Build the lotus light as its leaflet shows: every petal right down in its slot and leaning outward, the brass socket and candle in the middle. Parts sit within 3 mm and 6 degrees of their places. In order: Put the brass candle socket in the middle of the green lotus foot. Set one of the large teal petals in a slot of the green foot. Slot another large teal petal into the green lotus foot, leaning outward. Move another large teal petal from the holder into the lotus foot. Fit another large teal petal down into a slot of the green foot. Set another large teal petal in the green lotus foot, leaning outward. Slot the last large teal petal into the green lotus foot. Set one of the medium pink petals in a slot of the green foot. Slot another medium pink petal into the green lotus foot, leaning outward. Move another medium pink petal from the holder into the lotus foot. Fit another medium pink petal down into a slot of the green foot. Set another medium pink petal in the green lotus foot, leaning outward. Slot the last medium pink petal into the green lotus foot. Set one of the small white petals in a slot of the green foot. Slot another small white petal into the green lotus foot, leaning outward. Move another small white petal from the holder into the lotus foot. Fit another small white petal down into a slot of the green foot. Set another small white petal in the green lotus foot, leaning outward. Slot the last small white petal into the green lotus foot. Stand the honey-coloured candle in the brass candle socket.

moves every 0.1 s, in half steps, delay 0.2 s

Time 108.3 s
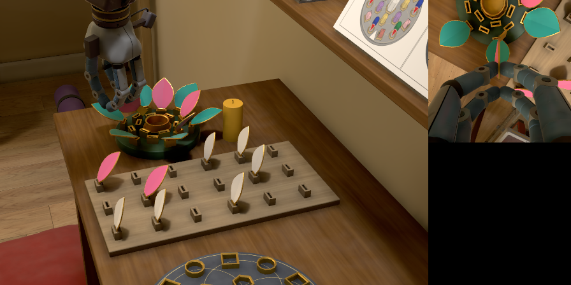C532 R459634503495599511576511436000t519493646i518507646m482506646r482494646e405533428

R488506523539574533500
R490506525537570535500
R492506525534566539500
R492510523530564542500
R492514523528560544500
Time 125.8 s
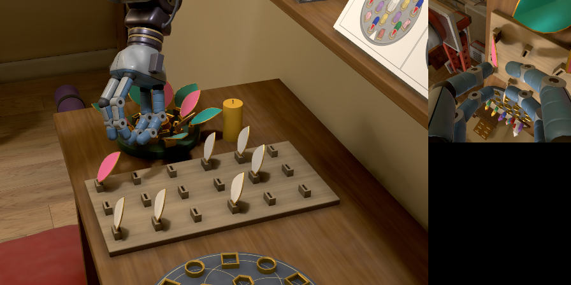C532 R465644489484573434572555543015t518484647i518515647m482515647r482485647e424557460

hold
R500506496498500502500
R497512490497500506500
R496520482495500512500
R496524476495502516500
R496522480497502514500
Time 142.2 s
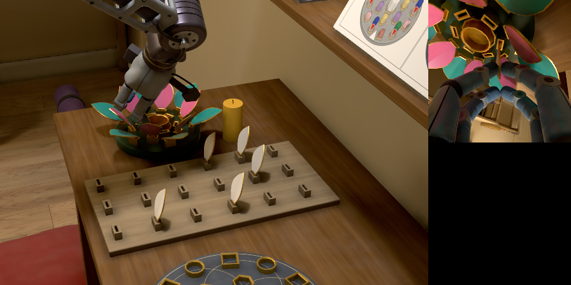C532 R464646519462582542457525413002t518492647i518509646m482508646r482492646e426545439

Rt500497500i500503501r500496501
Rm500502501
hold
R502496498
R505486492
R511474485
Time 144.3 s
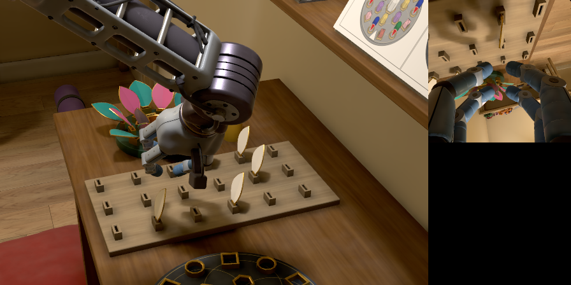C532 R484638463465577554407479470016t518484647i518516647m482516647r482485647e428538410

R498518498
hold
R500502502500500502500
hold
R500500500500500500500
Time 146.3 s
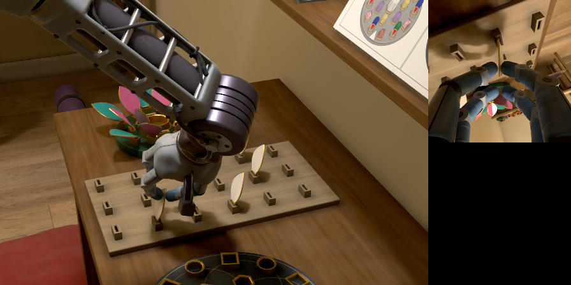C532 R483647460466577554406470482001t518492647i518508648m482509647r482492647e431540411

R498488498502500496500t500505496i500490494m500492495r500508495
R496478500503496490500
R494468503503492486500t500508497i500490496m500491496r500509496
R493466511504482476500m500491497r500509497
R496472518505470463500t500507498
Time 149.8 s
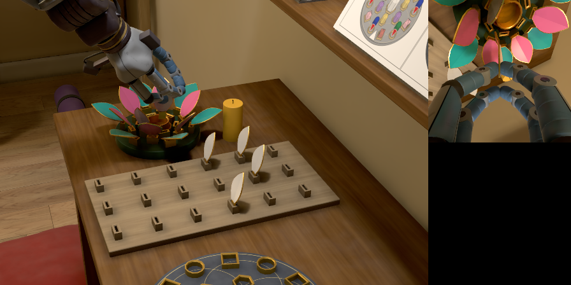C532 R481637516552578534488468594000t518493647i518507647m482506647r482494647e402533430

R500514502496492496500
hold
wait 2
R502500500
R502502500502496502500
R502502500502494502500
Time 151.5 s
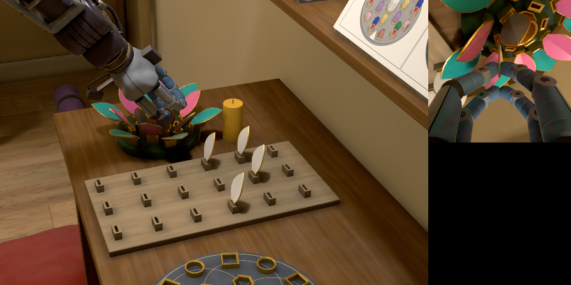C532 R481645517551578537472474593000t518493647i518507647m482506647r482494647e406535435

Rt500505498i500492497m500493497r500507497
Rt500502499i500497499m500498499r500502499
Rt500499500i500501500m500501500r500499500
hold
Rt500499500i500501500m500501500r500499500
Rt500499500m500501500
Rt500497500i500503500m500503500r500497500
Rt500494500i500506500m500506500r500493500
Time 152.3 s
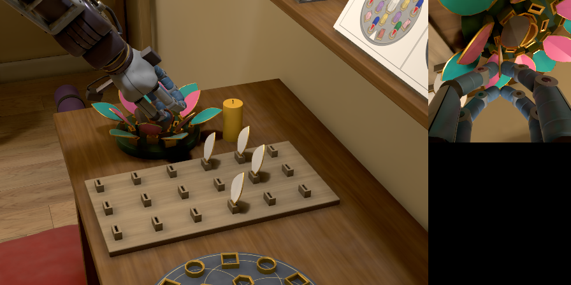C532 R481646517551578537472474592001t518492647i518509647m482508647r482493647e406536435

Rt500494500i500507500m500507500r500493500
hold
Rr500497500
hold
hold
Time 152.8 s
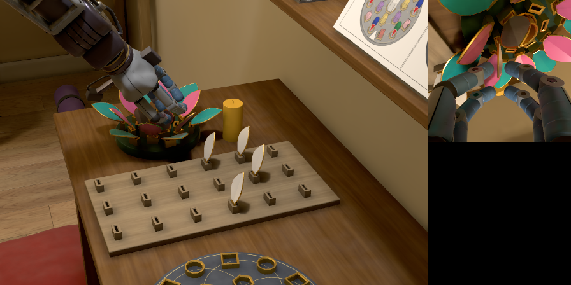C532 R481646517551578537472474593014t518485647i518515647m482514647r482486647e406536435

R496494496i500500499
R489484491
R483474487
R481468486500502500500
R491470489498510502500
R505476493494520505500
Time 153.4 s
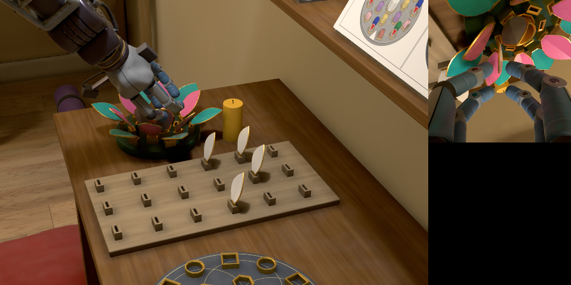C532 R480643516551578537472474592015t518485647i518516647m482515647r482484647e404534432

R522482498491532509500
R532486499487544511500
R538492497481556514500
R539494492477562514500
R537500489475564512500
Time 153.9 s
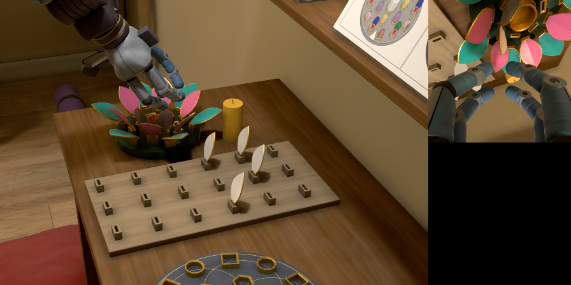C532 R482636513553582520495479598015t518485647i518516646m482515647r482484647e403534433

R535504485473566508500
R533508483470566505500
R533510483470564501500
R533514483470560497500
R533518485469556495500
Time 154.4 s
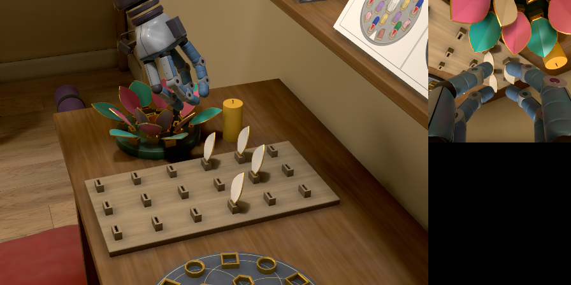C532 R491637509543586471551503586015t518485647i518516646m482515647r482484647e415547453

R531522485473546494500
R531522485480534496500
R527518486486520497500
R521516488492508499500
R512508495498502498500
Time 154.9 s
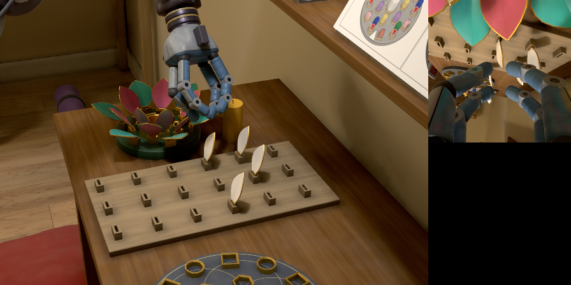C532 R498641504524574437584517552015t518485647i518516646m482515647r482484647e430568469

R504504498
hold
hold
R503508492497500506500
R507518483495500512500
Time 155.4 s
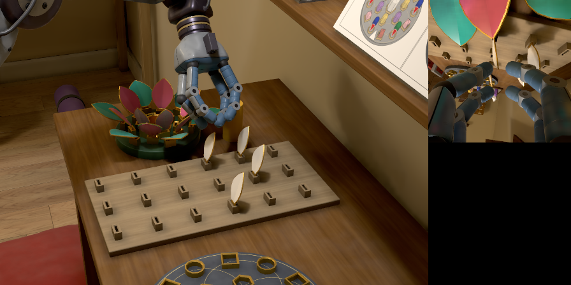C532 R501643502522571434586518548015t518485647i518516646m482515647r482484647e433572471

R508524481493500515500
R507518483495500512500
R503512490497500508500
hold
hold
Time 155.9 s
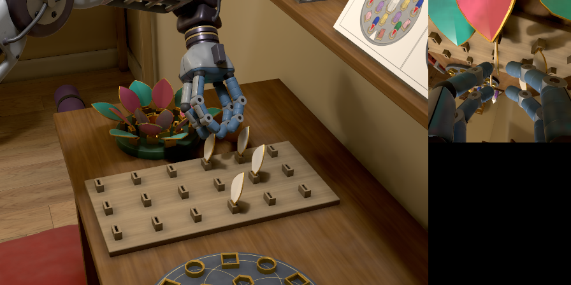C532 R502647499516570431584528547015t518485647i518516646m482515647r482484647e436575471

R500500500
Rt500502500i500499500m500498500r500502500
Rt500506500i500495500m500494500r500506500
hold
Rt500506500i500495500m500494500r500506500
Rt500506500i500495500m500494500r500506500
Rt500505500i500495500m500494500r500506500
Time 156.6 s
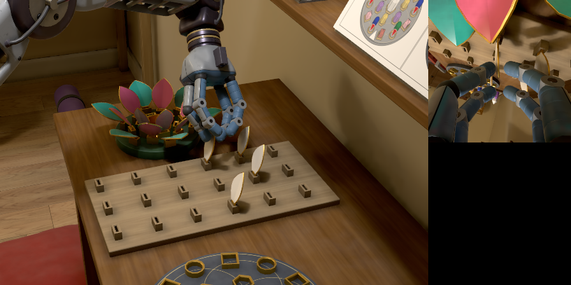C532 R502647498515570430583529547007t518489647i518513647m482511647r482488647e436576471

R500498500t500500499i500495500
R498492500502500498500t500503499i500499500m500497499r500503499
R496482498501500494500t500507497i500494497m500492496r500508496
R494470501501498492500t500509497i500492496m500490495r500510495
R488462505499496490500i500491496m500490495r500510495
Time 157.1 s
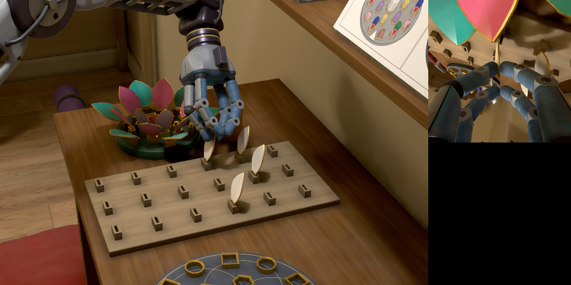C532 R502647498515570430583529547000t518492647i518508647m482507648r482493648e436575470

R479452516495488484500
R472450527488478481500
R466448541484472483500
R462450552483470487500
R463454561488470497500
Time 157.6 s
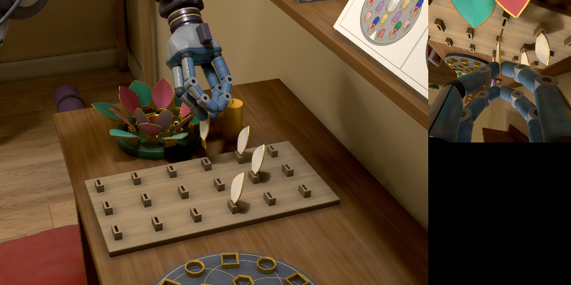C532 R498636501529565430582521554000t518495647i518508647m482506647r482494647e428568470

R468464565493472507500
R470482571499472512500
R469504577505472516500
R469526583509472515500
R471542585511472513500
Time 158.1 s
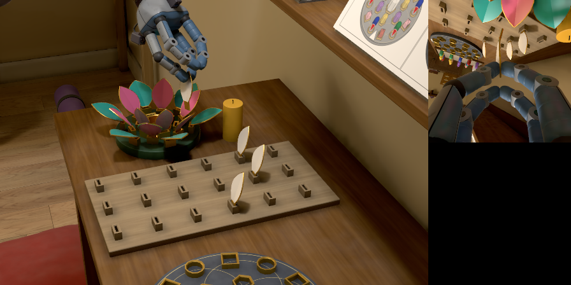C532 R490626517548560436565525572000t518495647i518508647m482506647r482494647e418566475

R474552571509476509500
R482550548507482507500
R490542527504490504500
R497528510
hold
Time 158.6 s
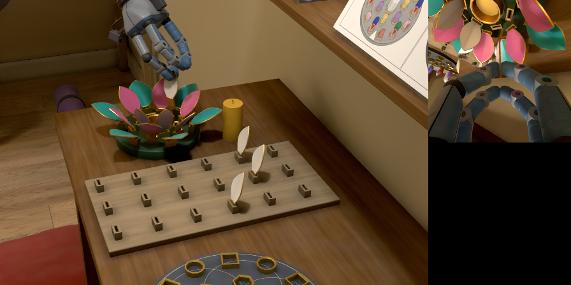C532 R482636537553569452545526586000t518495647i518508647m482506647r482494647e414572481

R500504500
hold
R500500500
hold
R500500500500498502500
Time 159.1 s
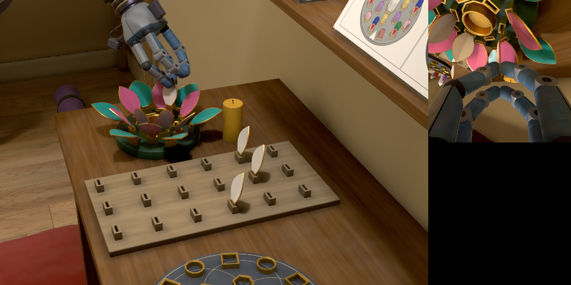C532 R482640538554570453543525587000t518495647i518508647m482506647r482494647e414573482

R500502498498498502500
R500506498
R500512500
R500516500
R500516500
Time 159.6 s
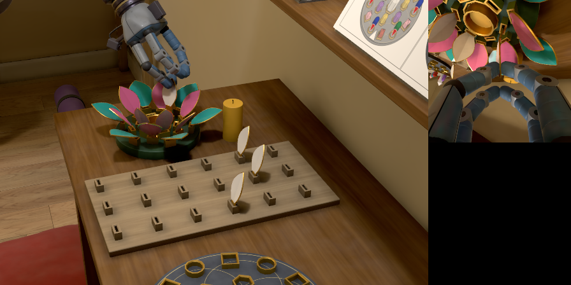C532 R482641538554570453542526587000t518495647i518508647m482506647r482494647e414573482

R500516500
R500514500
R500510500t500505498i500490496
hold
hold
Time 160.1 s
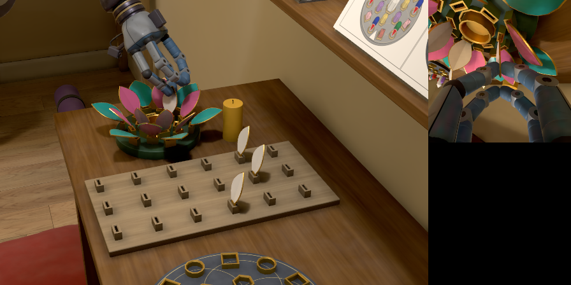C532 R482645538554570453542526587000t518495647i518508647m482506647r482494647e414574482

Rt500504498i500493497m500493497r500507497
Rt500502499i500498499m500498499r500502499
Rt500499500i500501500m500501500r500499500
hold
Rt500499500i500501500m500501500r500499500
Rt500499500i500501500
Rt500497500i500503500m500503500r500497500
Rt500494500i500506500m500506500r500494500
Rt500493500i500507500m500508500r500493500
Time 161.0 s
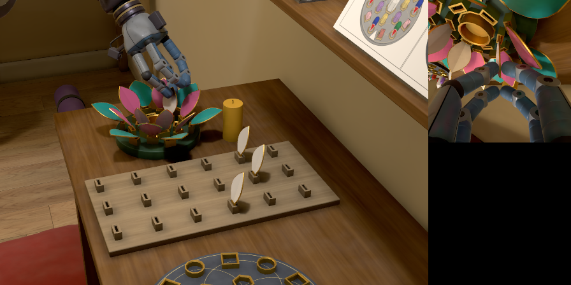C532 R482645538554570453542526587002t518492647i518510647m482508647r482492647e414574483

Ri500505500
Ri500501500
Rt500499499
R500498500
R494492505
R489484511m500500499
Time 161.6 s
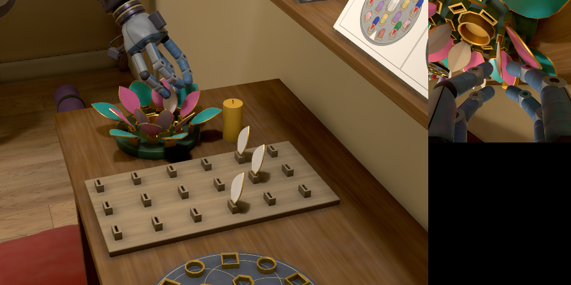C532 R482645538554570453542526587015t518485647i518516647m482516647r482485647e414574483

R481476516r500500499
R479470514500502502500
R486466499500506502500
R500468476500512500500
R516472448500518500500
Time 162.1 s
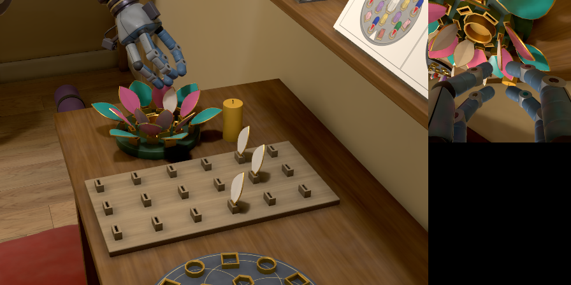C532 R478641540553570453542526587015t518484646i518516647m482516646r482485646e412574483

R528478425498522500500
R542490404494528499500
R551504391492530497500
R554514385492530495500
R554516385492528495500
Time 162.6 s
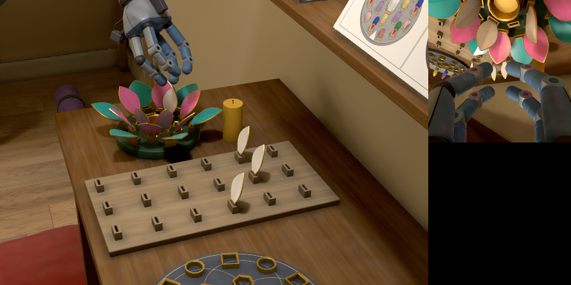C532 R482634528546570445554527580015t518484646i518516647m482516646r482485646e416568477

R556518387493526495500
R558516388496526496500
R559514390498526500500
R559514396500524502500
R553512413500518502500
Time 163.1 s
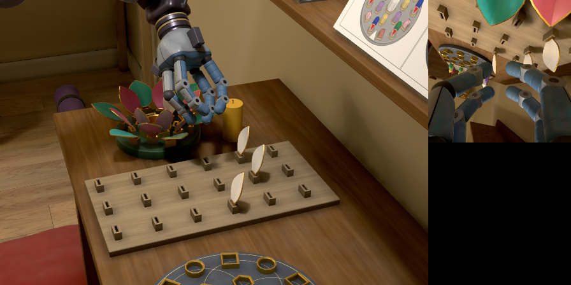C532 R498638495531564430575528559015t518484646i518516647m482516646r482485646e427563466

R544514434500512502500
R534514459500508502500
R522512478
R511506491
hold
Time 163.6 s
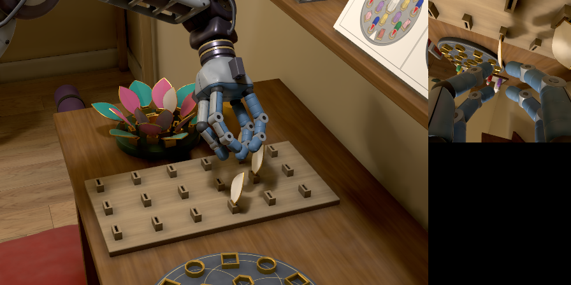C532 R511642474519565426583530547015t518484646i518516647m482516646r482485646e438564458

R500500500
hold
hold
R500504496
R501510490502500500500
R504516482
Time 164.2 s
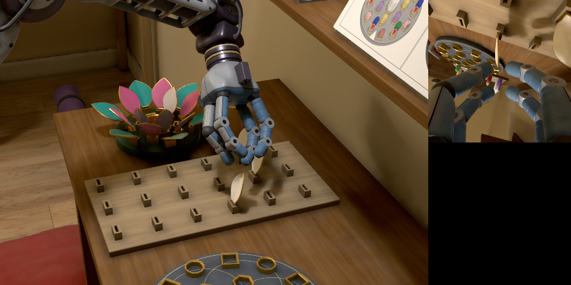C532 R512643473519565426583530547015t518484646i518516647m482516646r482485646e438564458

R506520475
R506518477
R505512486
R501506494
hold
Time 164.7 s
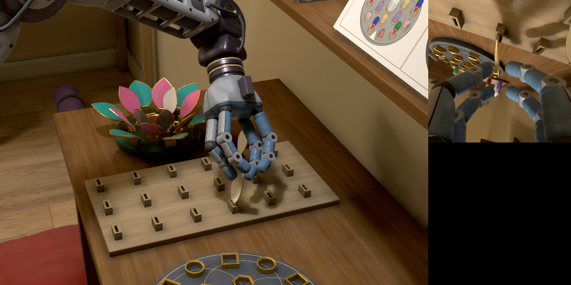C532 R514647468519565426583529547015t518484646i518516647m482516646r482485646e439564456

R500500500
hold
Rt500501500i500498500m500499500r500501500
Rt500504500i500494499m500496500r500504500
Ri500494499
Rt500504500i500495500m500496500r500504500
Rt500504500i500496500m500496500r500504500
Rt500504500i500496500m500496500r500504500
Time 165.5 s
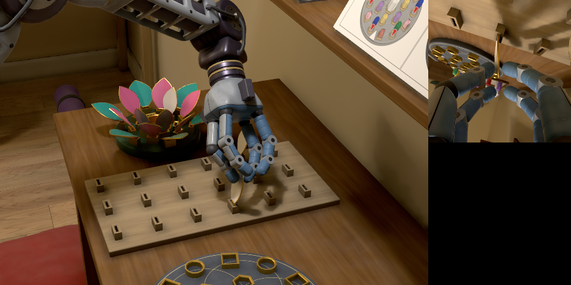C532 R514647468519565426583529547007t518488646i518511646m482513646r482488646e440564455

Rt500504500i500495500m500496500r500504500
Rt500505500m500496500r500504500
Rt500499500i500501500m500496500r500504500
Rt500503499i500496498m500497499r500503499
Rt500506496i500490495m500493496r500507496
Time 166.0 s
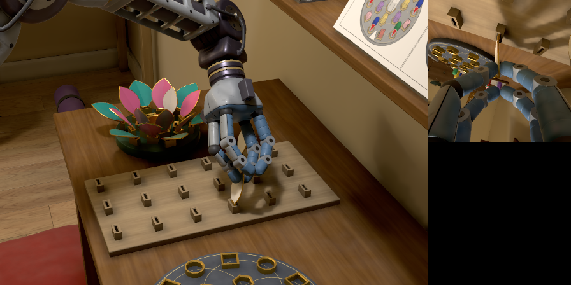C532 R514647468519565426583529547000t518492647i518507647m482508647r482493647e440563455

Rt500507497m500493496r500507496
R500498500m500493496r500507496
R498490500502500498500m500493497r500507497
R496482498503502494500
R490472501507504489500
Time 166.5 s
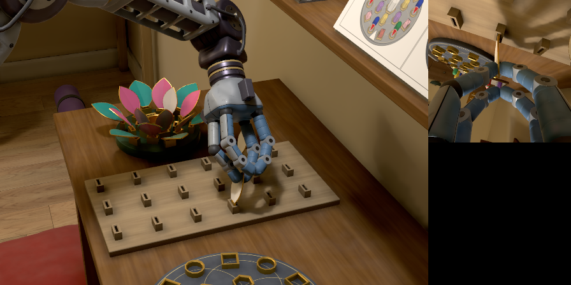C532 R514647468519565427583529547000t518493646i518506646m482506646r482494646e440563455

R484466505513506487500
R477470516524514480500
R468480527538526473500
R461486536551536467500
R456488542561546464500
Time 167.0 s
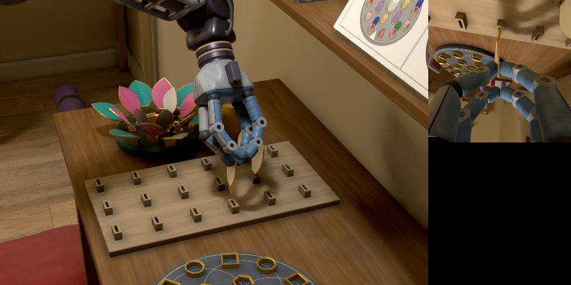C532 R510640470522572435590511543000t518493646i518506646m482506646r482494646e434556452

R452490548567554468500
R452490550568558474500
R456490552569562482500
R459490554569566488500
R461488554568568496500
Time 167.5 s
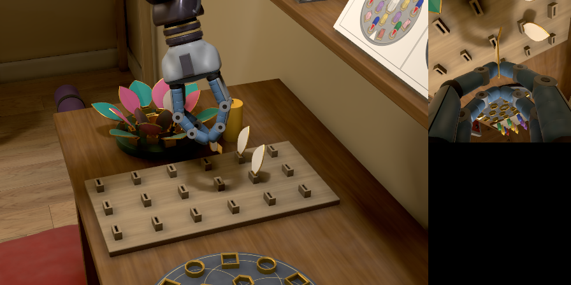C532 R498638483524593472596473492000t518493646i518506646m482506646r482494646e421543440

R461488554564570502500
R463488554563572508500
R465488553562570515500
R467488553558570523500
R465490553557570527500
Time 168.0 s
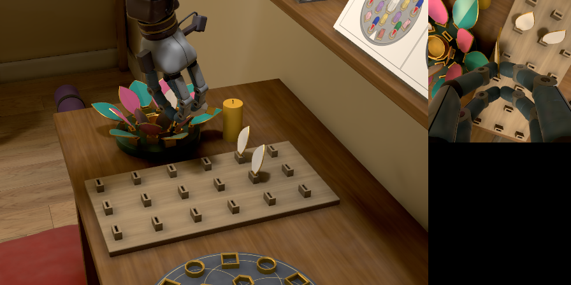C532 R487635499519597515567498426000t518493646i518506646m482506646r482494646e412536430

R465492553553570531500
R464492551549568536500
R466496549546566542500
R466496545544566544500
R468498543540564547500
